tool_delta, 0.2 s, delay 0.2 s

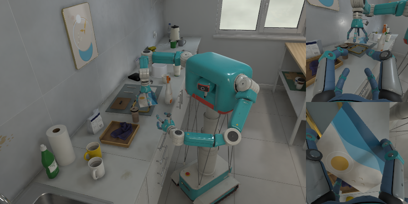R -93 838 1393, -1 100 1, 25 1 -97, 126, tips 0 -97 106, 73 0 122, 0 99 106, -66 0 123. L 16 827 1134, -39 3 92, 63 -72 29, 60, tips 0 37 123, 37 0 123, 0 -37 123, -37 0 123. Base. Camera 1852, -3 53 85, 100 5 0

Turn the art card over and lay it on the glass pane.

R513599496500500489500t500499499i485500504m500500500r515500503 L499495510496501502501t500501500i500500501m500500501r500500501 B500500500
